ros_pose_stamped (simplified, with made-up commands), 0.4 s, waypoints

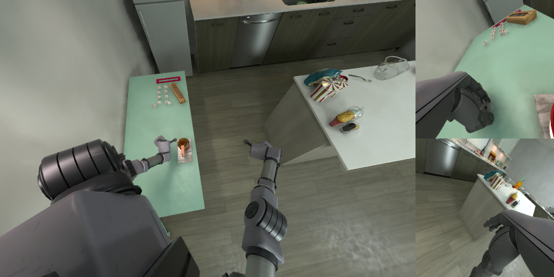R 617 89 207, 0 0 -100, 100 0 0, 96, tips 15 -12 123, 26 105 124, 5 106 125, -16 106 122, -40 102 103. L 162 561 27, 0 0 -100, 9 -100 0, 18, tips 15 -28 124, 22 -61 125, 5 -60 125, -11 -40 60, -27 -38 54. Base. Camera 195 48 1030, 24 33 -92, 81 -59 0
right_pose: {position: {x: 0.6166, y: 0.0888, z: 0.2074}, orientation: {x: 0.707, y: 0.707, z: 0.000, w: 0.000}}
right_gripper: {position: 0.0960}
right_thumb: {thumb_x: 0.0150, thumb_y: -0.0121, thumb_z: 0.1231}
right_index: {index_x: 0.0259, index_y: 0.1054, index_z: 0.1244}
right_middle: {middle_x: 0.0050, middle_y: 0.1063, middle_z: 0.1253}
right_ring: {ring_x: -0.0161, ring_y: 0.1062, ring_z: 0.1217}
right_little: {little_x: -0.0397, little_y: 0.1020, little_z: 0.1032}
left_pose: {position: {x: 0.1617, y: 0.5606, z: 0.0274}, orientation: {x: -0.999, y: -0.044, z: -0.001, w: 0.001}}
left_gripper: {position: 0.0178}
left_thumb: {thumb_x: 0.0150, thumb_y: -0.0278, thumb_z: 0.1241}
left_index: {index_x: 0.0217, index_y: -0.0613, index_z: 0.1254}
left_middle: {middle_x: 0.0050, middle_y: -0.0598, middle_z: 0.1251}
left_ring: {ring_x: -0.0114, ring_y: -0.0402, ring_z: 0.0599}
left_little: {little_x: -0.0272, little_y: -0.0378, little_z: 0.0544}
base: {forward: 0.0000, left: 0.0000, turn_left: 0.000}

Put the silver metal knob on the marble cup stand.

right_pose: {position: {x: 0.6166, y: 0.0890, z: 0.2075}, orientation: {x: 0.707, y: 0.707, z: 0.000, w: 0.000}}
left_pose: {position: {x: 0.1793, y: 0.5146, z: 0.0838}, orientation: {x: -0.989, y: -0.150, z: -0.001, w: 0.003}}
left_gripper: {position: 0.0035}
left_thumb: {thumb_x: 0.0169, thumb_y: -0.0422, thumb_z: 0.1196}
left_index: {index_x: 0.0207, index_y: -0.0532, index_z: 0.1226}
left_middle: {middle_x: 0.0050, middle_y: -0.0529, middle_z: 0.1221}
left_ring: {ring_x: -0.0114, ring_y: -0.0411, ring_z: 0.0569}
left_little: {little_x: -0.0272, little_y: -0.0388, little_z: 0.0524}
base: {forward: 0.0001, left: 0.0000, turn_left: 0.000}
